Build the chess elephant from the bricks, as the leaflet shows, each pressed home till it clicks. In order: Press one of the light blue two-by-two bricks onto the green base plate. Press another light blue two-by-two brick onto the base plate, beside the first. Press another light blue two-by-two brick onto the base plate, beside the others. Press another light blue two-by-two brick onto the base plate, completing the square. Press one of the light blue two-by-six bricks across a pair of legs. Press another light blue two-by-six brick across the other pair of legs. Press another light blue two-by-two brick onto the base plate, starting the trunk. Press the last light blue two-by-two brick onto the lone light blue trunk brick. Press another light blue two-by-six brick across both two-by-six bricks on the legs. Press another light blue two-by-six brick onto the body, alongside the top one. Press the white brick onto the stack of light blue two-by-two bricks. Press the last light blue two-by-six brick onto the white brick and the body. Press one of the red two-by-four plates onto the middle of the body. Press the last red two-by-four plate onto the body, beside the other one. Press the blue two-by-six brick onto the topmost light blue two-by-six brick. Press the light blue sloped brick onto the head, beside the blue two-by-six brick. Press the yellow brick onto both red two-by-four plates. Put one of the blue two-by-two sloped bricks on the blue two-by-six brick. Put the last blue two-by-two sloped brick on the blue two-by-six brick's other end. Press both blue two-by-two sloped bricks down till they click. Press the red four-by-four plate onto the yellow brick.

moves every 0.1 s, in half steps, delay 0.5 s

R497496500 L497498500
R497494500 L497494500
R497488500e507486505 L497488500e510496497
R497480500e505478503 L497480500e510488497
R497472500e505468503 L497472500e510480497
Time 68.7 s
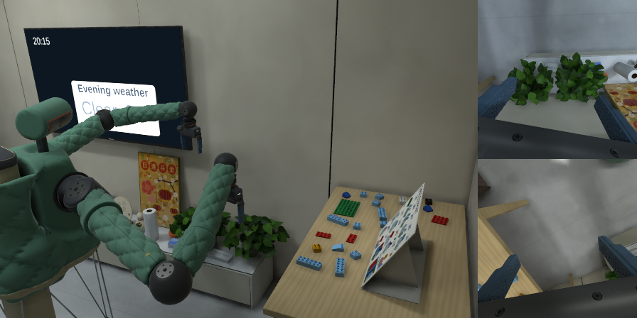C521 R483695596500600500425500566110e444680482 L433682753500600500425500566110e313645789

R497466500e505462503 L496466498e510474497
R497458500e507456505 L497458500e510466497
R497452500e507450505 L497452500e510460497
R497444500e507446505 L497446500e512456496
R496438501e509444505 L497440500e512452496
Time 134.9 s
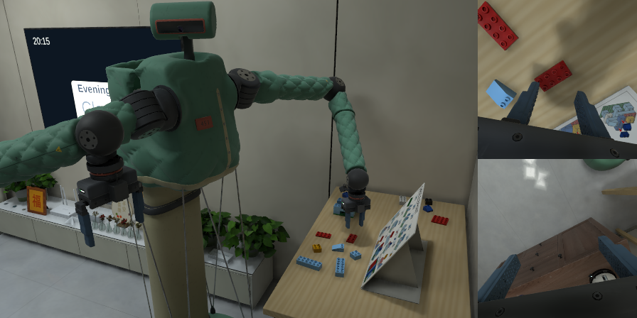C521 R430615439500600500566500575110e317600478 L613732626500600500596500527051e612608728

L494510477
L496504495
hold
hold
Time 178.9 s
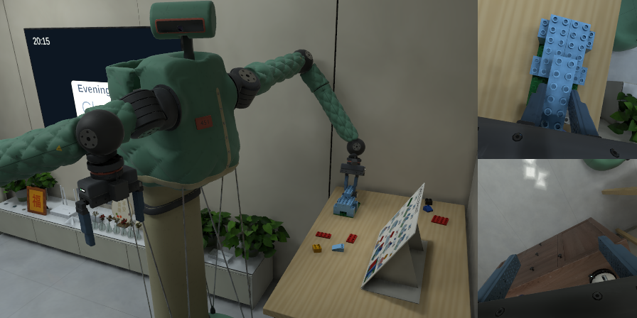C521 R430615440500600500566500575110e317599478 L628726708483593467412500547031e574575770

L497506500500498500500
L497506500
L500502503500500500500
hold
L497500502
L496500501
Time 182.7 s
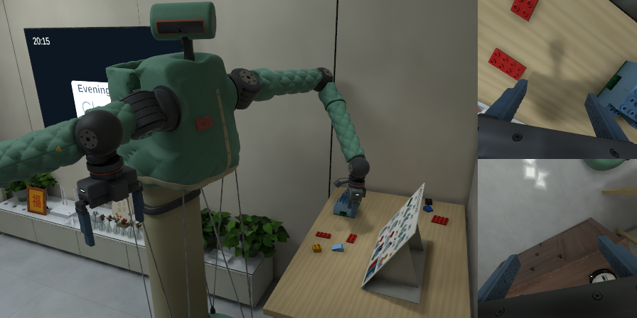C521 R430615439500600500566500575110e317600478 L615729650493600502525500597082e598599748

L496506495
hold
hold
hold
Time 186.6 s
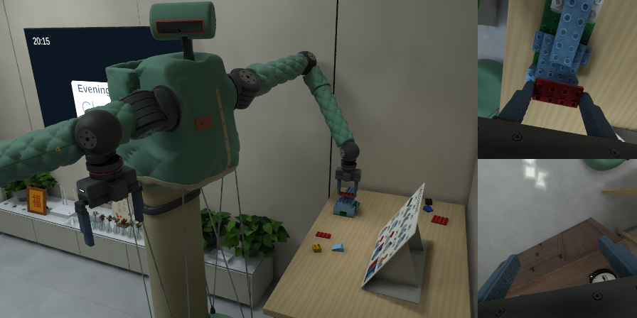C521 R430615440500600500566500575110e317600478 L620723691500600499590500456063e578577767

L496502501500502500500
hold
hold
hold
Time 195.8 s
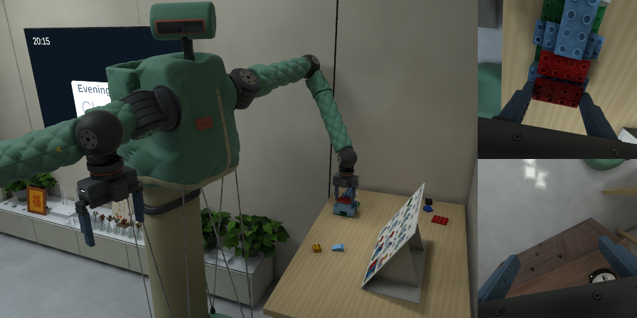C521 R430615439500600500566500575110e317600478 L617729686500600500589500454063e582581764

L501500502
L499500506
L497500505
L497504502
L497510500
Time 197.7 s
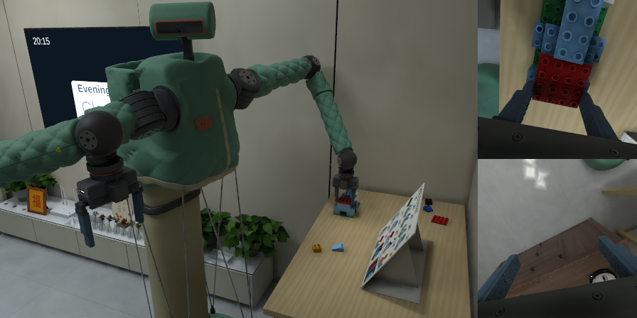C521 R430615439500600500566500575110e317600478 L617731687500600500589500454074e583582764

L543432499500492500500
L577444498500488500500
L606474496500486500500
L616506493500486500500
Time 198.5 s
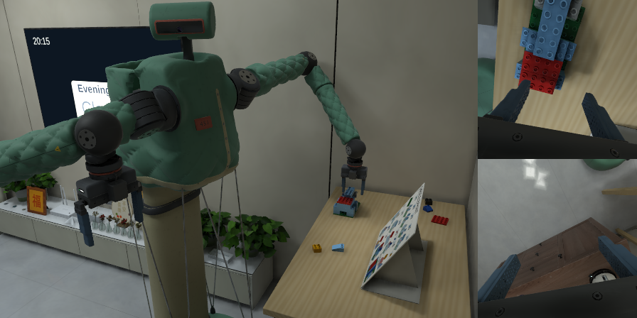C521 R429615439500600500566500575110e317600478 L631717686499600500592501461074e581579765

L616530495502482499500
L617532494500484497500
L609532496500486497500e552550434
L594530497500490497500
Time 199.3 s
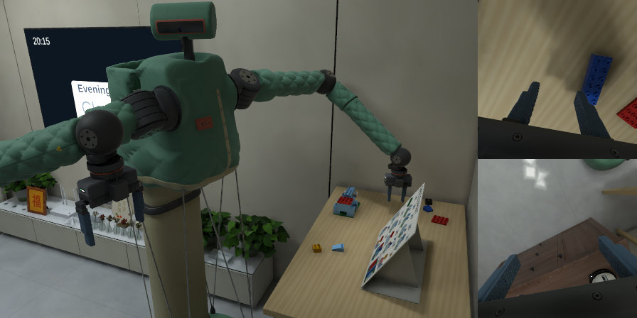C521 R430615440500600500566500575110e317600478 L681731683499600500599501485050e601600744

hold
L497498500
L499502498
L499518498
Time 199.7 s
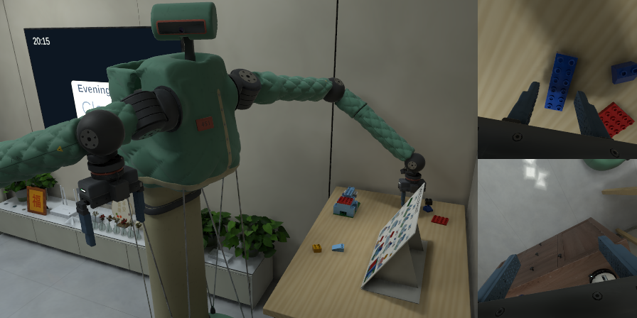C521 R430615440500600500566500575110e316600479 L693737683499600500599501488050e607606736

L497534500
L497536500
L498526501
L498514501
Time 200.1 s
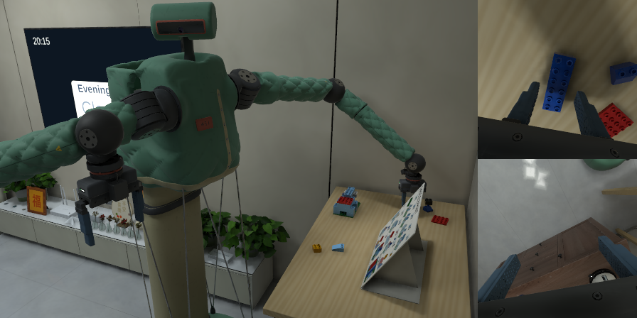C521 R430615440500600500566500575110e316600479 L693737683500600500599500488050e607606736

L497504500499500498460
L497498500499500498460
L497496500500500500460
L500496500500500500490
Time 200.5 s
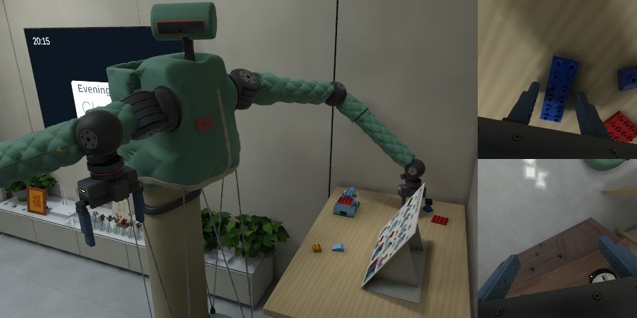C521 R430615439500600500566500575110e316600479 L693744683500600500599500488050e608610733

L498490501500498500490
L490464503500492500490
L477436506500484500500
L445420518500468500500
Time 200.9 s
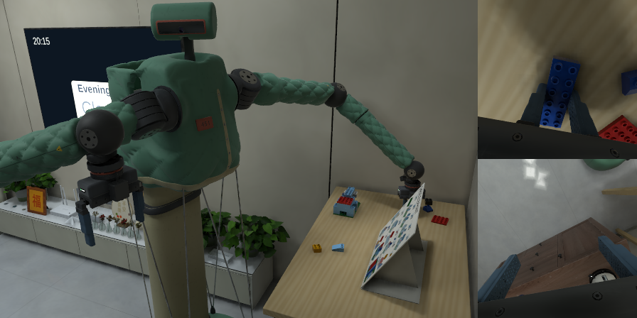C521 R430615440500600500566500575110e316600479 L693745683500600500599500488031e608610733

L411422529500452500500
L390434538500442500500
L380450538498436501500
L374458541498432501500
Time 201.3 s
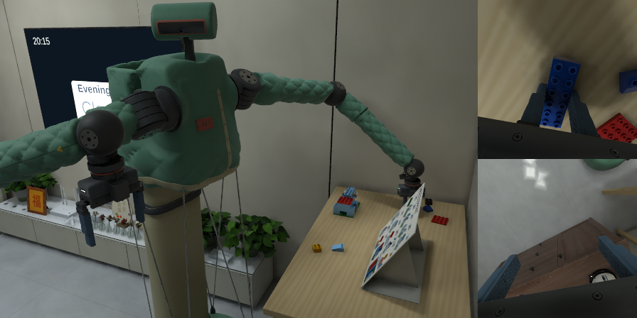C521 R430615439500600500566500575110e316600479 L691739683500600500600500494031e606606737

L374462541500430503500
L376464539500432503500
L374464541498434501500e432442553
L382470537498444501500e436452545
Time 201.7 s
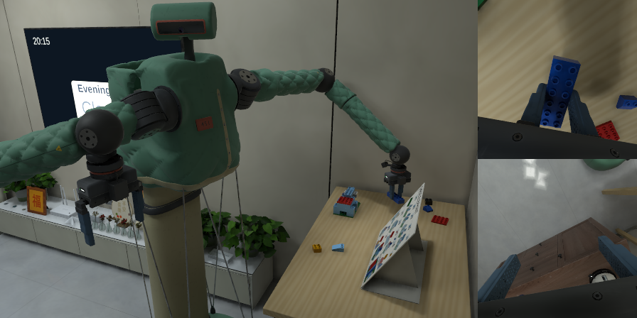C521 R430615440500600500566500575110e316600479 L671725690501600500594499533031e594592753

L389480537498454501500
L415500528500470503500
L446518519500482503500
L473524508
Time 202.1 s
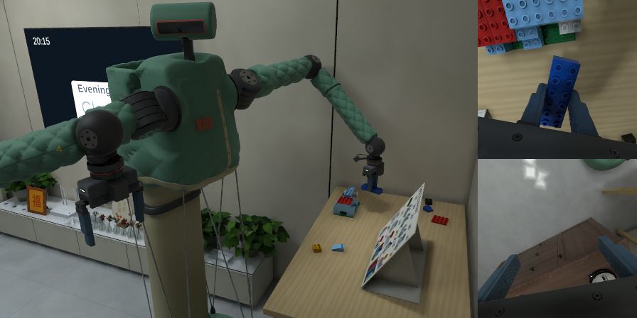C521 R430615439500600500566500575110e317600478 L645718698501600500568499574031e580578766

L490522503500498500500
L497516502
L497510502
L498504501
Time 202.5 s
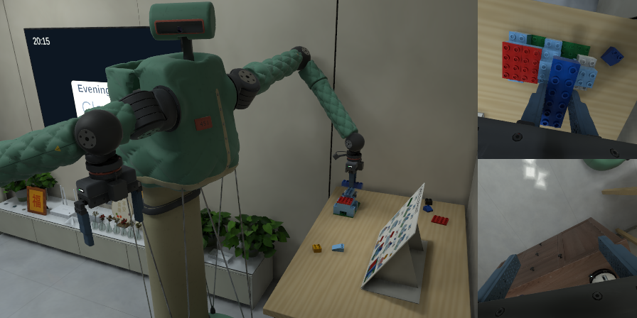C521 R430615439500600500566500575110e317600478 L626718704500600500547500588031e572571771

L497502500
hold
hold
hold
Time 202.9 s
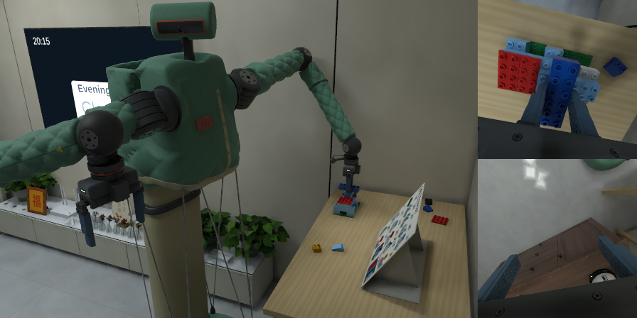C521 R430615439500600500566500575110e317600478 L626721705500600500547500588031e573572770

L500502503
L500506503
L498508501
L498504501
L500502503
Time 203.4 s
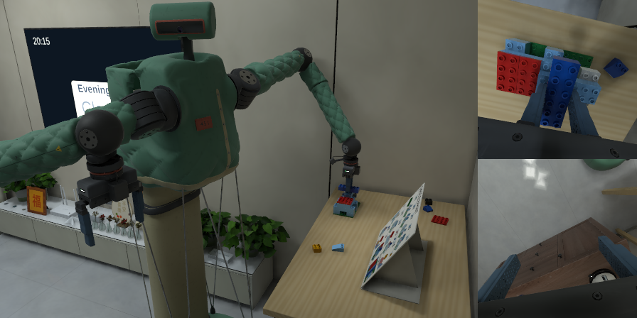C521 R430615439500600500566500575110e317600478 L626722704500600500547500588031e574573770

hold
L498500501
L496500501
L496500498
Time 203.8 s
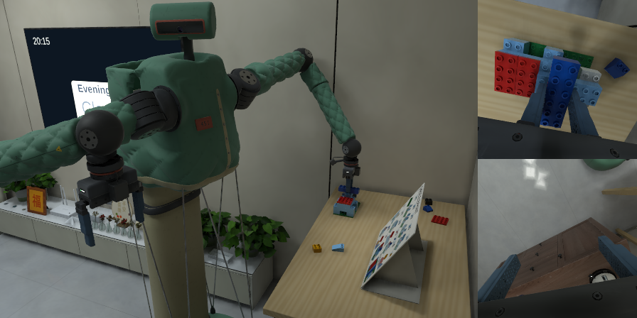C521 R430615440500600500566500575110e317600478 L626724705500600500547500588031e575574769

L500502497
L500504497
L500508500
L498514501
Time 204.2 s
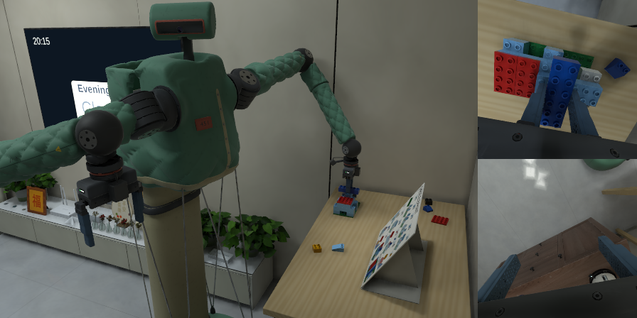C521 R430615439500600500566500575110e317600478 L626724705500600500547500588031e575574769

L498516501
hold
L498514501
hold
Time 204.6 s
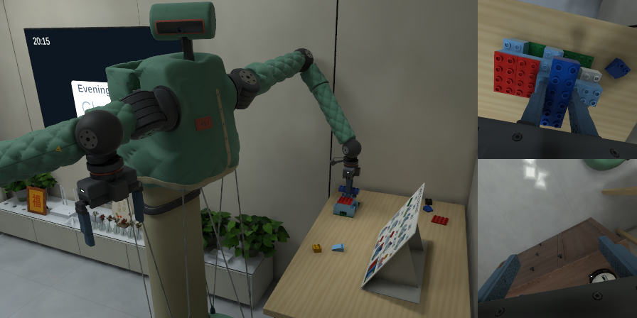C521 R430615439500600500566500575110e317600478 L626724704500600500547500588031e575574769

hold
L498506501
L498500501500500500512
L498498501
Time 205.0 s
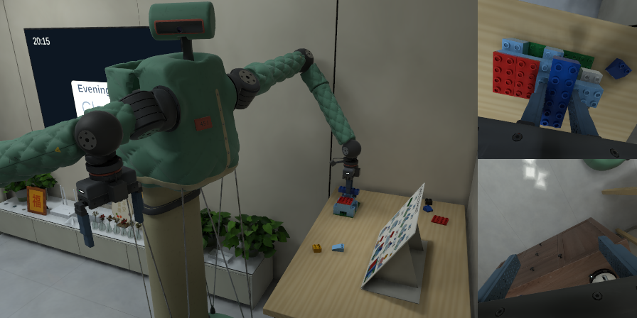C521 R430615439500600500566500575110e317600478 L626724704500600500547500588031e575574769

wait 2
L497490500
L496462495
L494436487500498500500e471480518
L481432454500496500500
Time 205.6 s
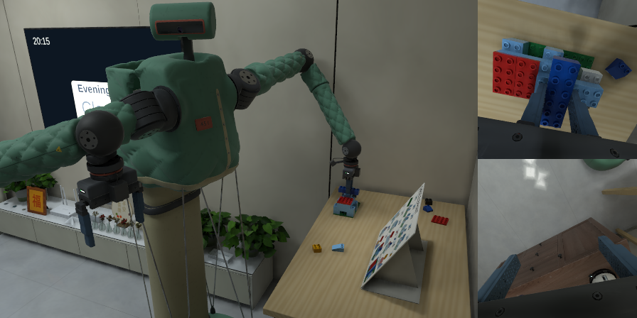C521 R430615439500600500566500575110e317600478 L626725705500600500547500588043e575574769

L466448415500494500503
L458482388500494500500
L456512379500492500505
L458530378500492500500
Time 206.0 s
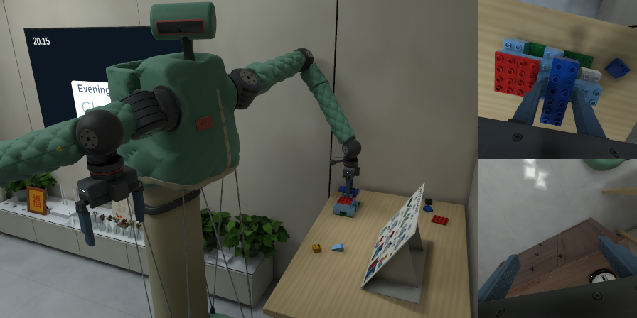C521 R430615440500600500566500575110e317600478 L626720704500600500547500588043e572571771

L457534381500492500500
L454534381498492501500
L454534381498490501500
L454532383500492500500
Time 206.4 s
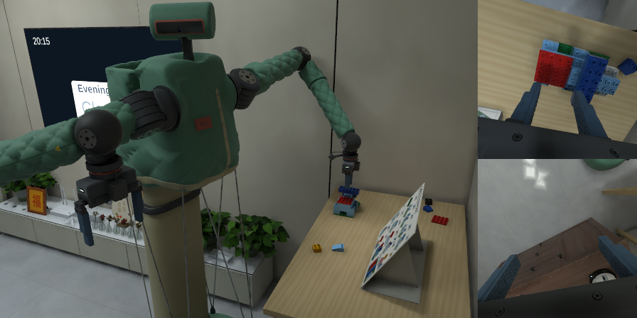C521 R429615439500600500566500575110e317600478 L619712685500600500543500590048e577576768

L453534379499492498503e570580417
L456534382499492498500e566578410
L458532383500492500500e563578405
L458536388500494500500e556578403
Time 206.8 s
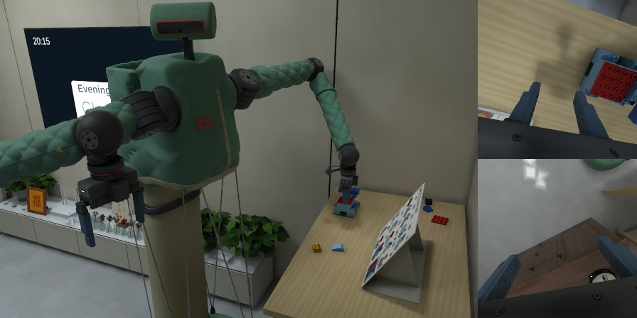C521 R430615439500600500566500575110e317600478 L611720660500600500537500593048e591590756

L466534405500496500500
L472532428498496501500
L480528452
L489518476
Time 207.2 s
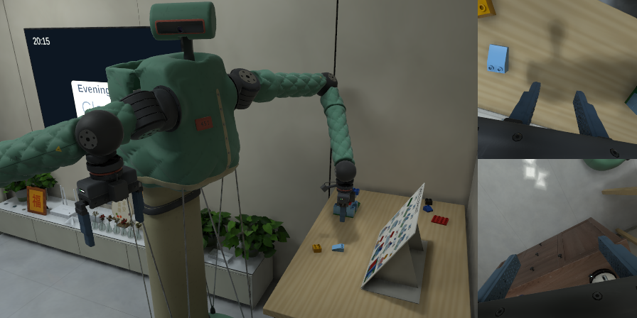C521 R430615439500600500566500575110e317600478 L601727634500600500531500595048e605607738

L497506492499500498500
hold
L500498503
hold
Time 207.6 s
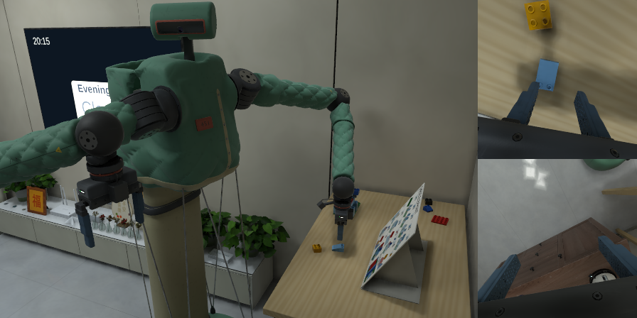C521 R430615439500600500566500575110e316600479 L595735616499600500527500596051e612619723

hold
hold
hold
hold
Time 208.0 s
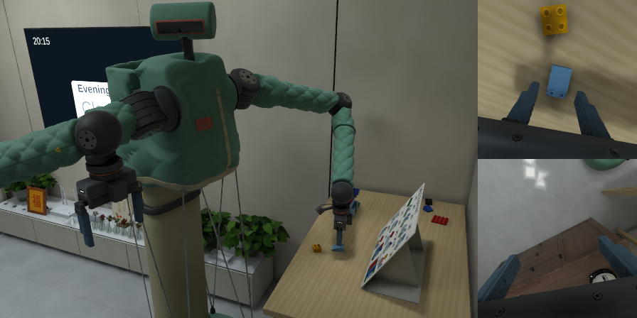C521 R430615439500600500566500575110e316600479 L594736613500600500527500596051e612620722

L502498506
hold
L501500504
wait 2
L500518503
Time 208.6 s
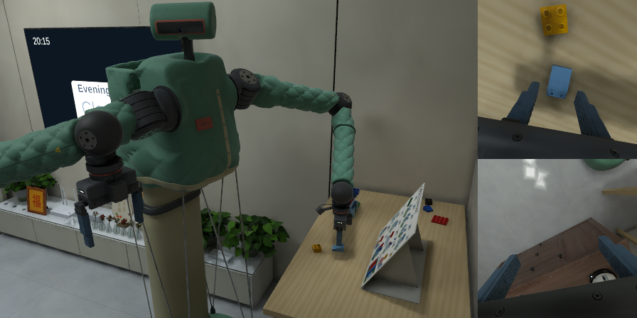C521 R430615439500600500566500575110e316600479 L594736613500600500527500596051e612620722

L500538503
L498540501
L498530501
L500516503
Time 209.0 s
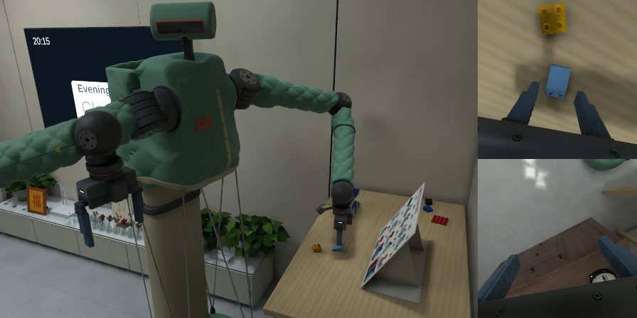C521 R430615439500600500566500575110e316600479 L594737614500600500527500596051e612620722

L500506503
hold
hold
L500498503500500500460
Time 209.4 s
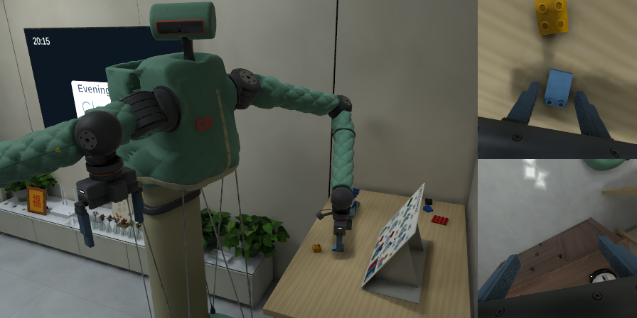C521 R430615439500600500566500575110e316600479 L594744614500600500527500596051e612624720

L500498503500500500460
L501498502500500500460
L501498502500500500460
L500498503500500500490
L500498503500500500490
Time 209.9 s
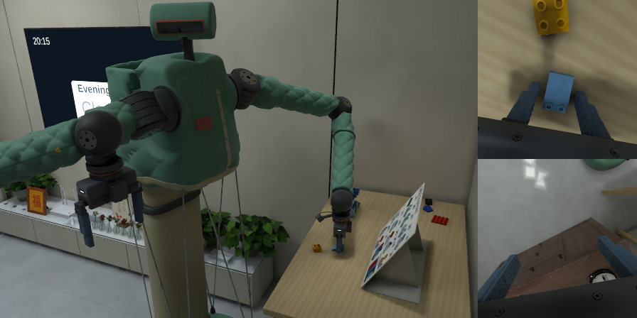C521 R430615439500600500566500575110e316600479 L594745614500600500527500596051e612624720

L500498503500500500490
L498500501
L498502501
hold
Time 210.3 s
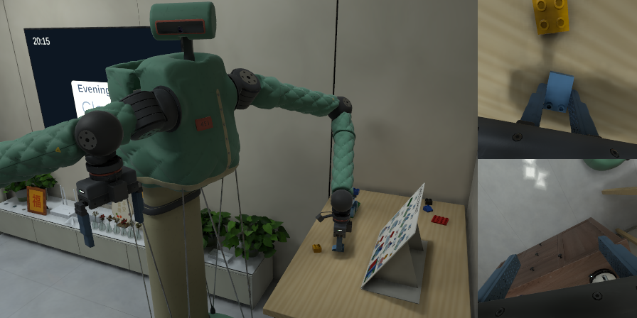C521 R430615439500600500566500575110e316600479 L594745614500600500527500596031e612624720

L500502503
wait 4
L503470510500508500500
L509438524500516500500e498458530
L520422555500528500500e487432558
L530428586500540500500e474420577
L537444608498550501500
L540458616500556500500
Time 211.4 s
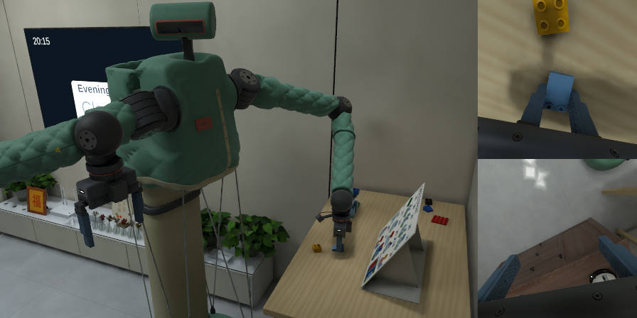C521 R430615439500600500566500575110e316600478 L594743614500600500529500596031e612623721

L543468619500560500500
L544470618501562502500
L544470618500564500500
L544470618500568500500
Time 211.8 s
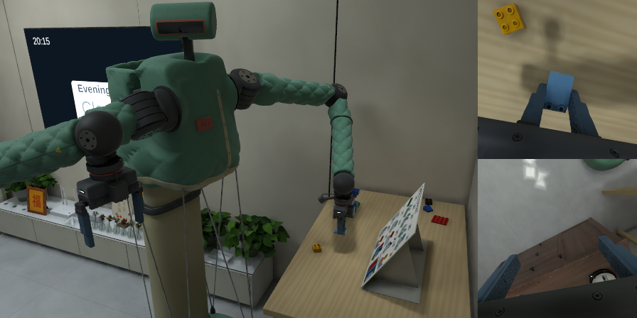C521 R430615439500600500566500575110e316600479 L600729630500600500554500584031e606607737

L544470621502570499500
L542470622502568499500
L543470619500564500500e439446548
L543470616500562500500e441454541
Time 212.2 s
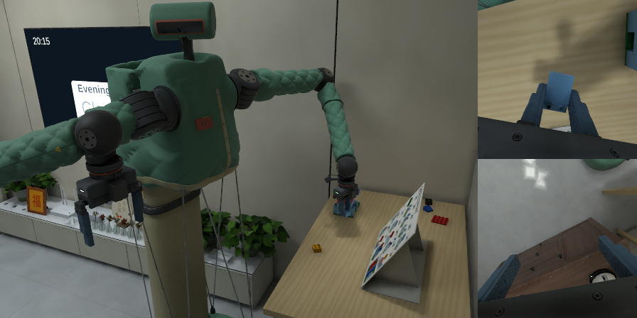C521 R430615439500600500566500575110e317600478 L609723654500600500585500552031e593592754

L543472616500560500500e446456535
L542476617502556499500e454460526
L540490609502546499500e465468520
L534506598502538499500e480482510
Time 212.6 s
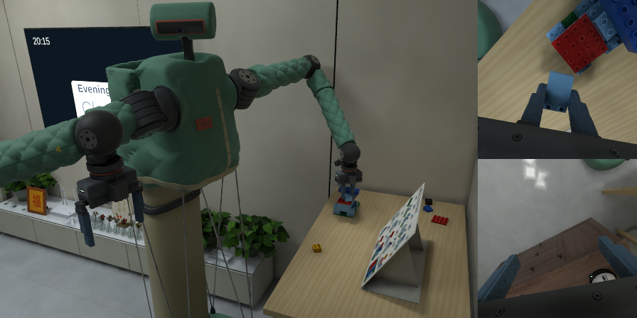C521 R430615439500600500566500575110e317600478 L618717680500600500600500505031e579579766

L523524568500526500500
L511536537500516500500
L504534515
L501524504
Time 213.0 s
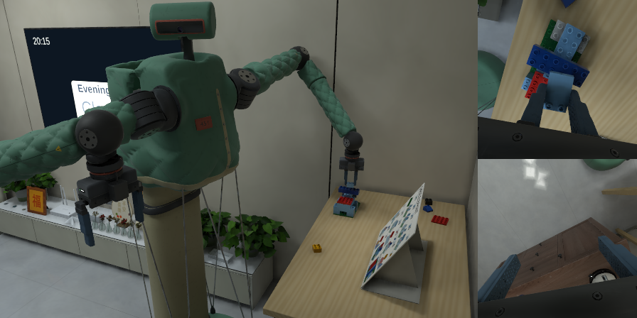C521 R430615440500600500566500575110e317600478 L628712704500600500594500466031e569570773

L497514500
L497508500
L498504501
L498502501
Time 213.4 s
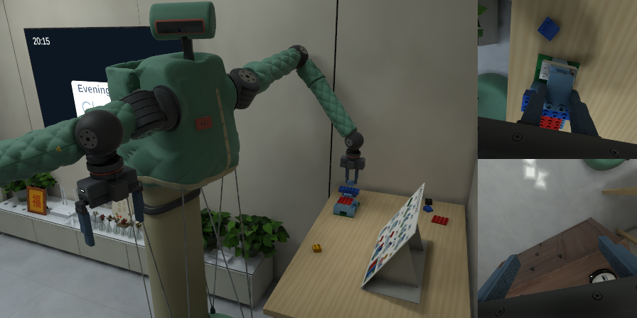C521 R430615440500600500566500575110e317599478 L631719714500600500589500454031e570571772

hold
hold
hold
hold
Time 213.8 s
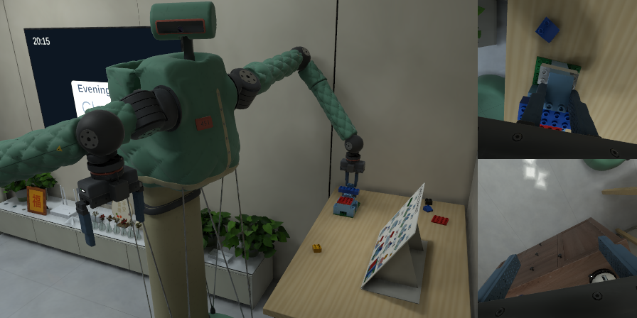C521 R430615440500600500566500575110e317600478 L631722714500600500589500454031e572572771

hold
L496496498
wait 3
L496502495
L494506492
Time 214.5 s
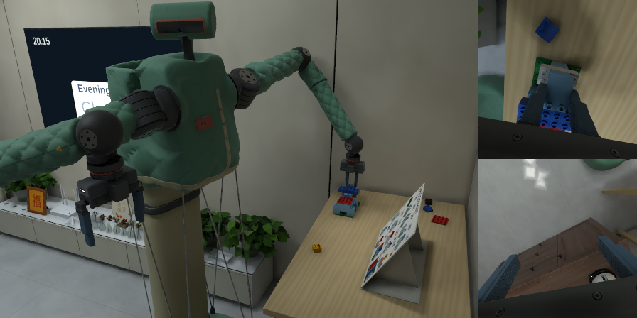C521 R430615440500600500566500575110e317600478 L631722714500600500589500454031e572572771

L493506495
L497506500
hold
L500500503
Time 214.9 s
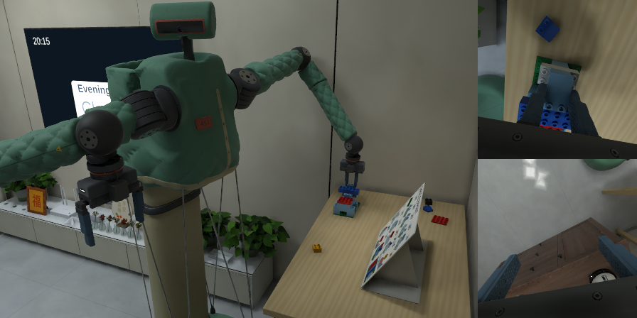C521 R430615440500600500566500575110e317600478 L631722713500600500589500454031e572572771

L497500502
L494500499
L498500497
L500502497
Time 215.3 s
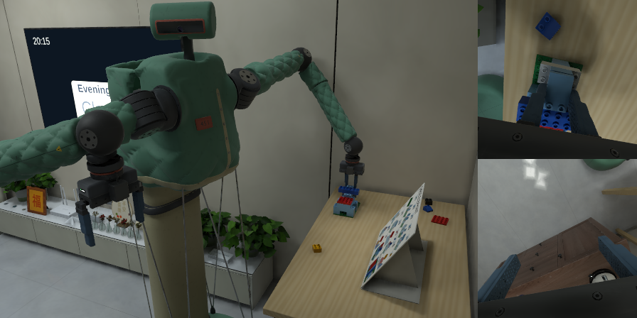C521 R430615439500600500566500575110e317599478 L630724713500600500589500454031e573573770

L502504499
L498510501
L498516501
L498522501
hold
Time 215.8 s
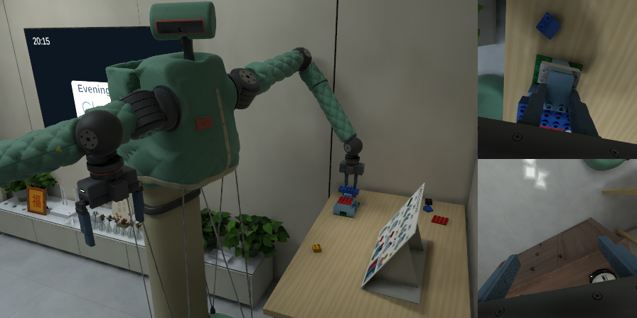C521 R430615440500600500566500575110e317599478 L630724712500600500589500454031e573573770

hold
hold
L498508501
L498500501498500501512
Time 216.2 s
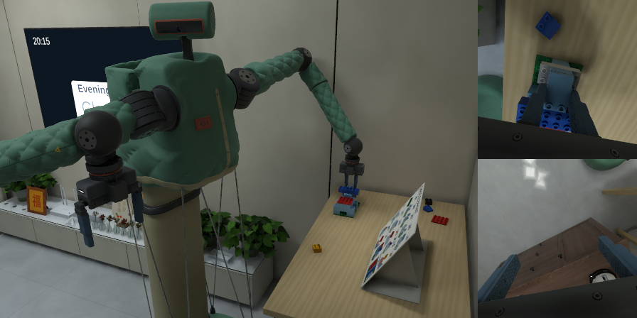C521 R430615439500600500566500575110e317599478 L630725712500600500589500454031e574573770

L498498501
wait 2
L496490501
L492462493500498500500
L487438480500496500500e471480518
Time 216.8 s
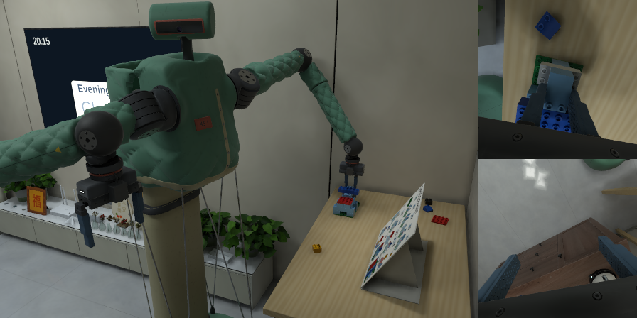C521 R430615439500600500566500575110e317599478 L630724712500600500589500454034e574573770

L465442446500492500500e479492512
L445466411500488500500e503508498
L433494392500484500500e528526483
L434510387500482500504e543532477
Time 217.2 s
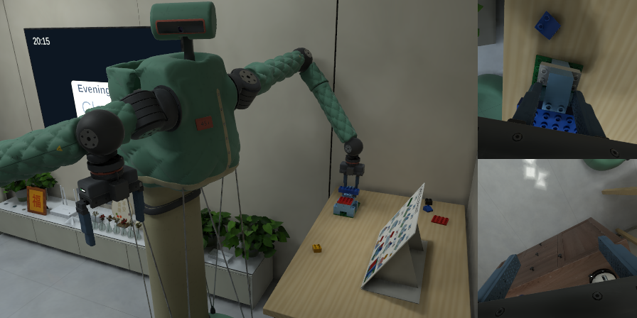C521 R430615440500600500566500575110e317600478 L630724712500600500589500454043e572572771

L431524386500482500500e554546468
L429528388500480500506e559554461
L432524391499480498500e561556455
L431524389498480501500
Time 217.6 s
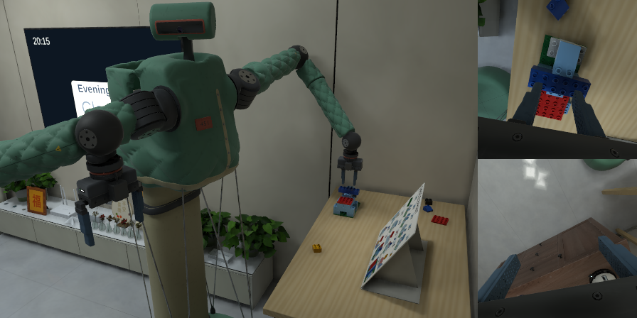C521 R429615440500600500566500575110e317600478 L622714699500600500592500460043e571572771

L431524389498478501500
L431524389500478500500
L431524389500480500500
L432524388500480500500e569580413
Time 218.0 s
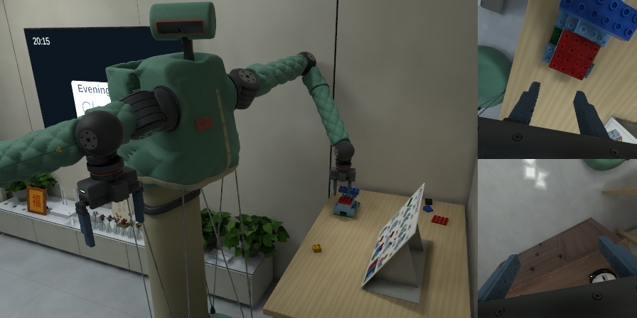C521 R430615439500600500566500575110e317600478 L608719675500600500597500474049e583582764

L432526388500482500500
L433526390500482500500
L435526398498484501500
L444526412497488500500
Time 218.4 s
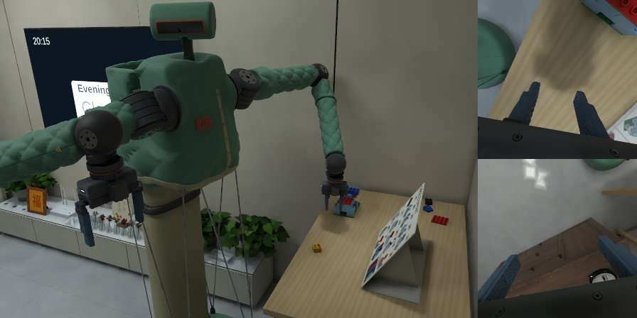C521 R430615439500600500566500575110e317600478 L593725651500600500599500489049e596597750

L456528431500492500500e530564418
L470526455500496500500e520544438
L485514478
L495504497
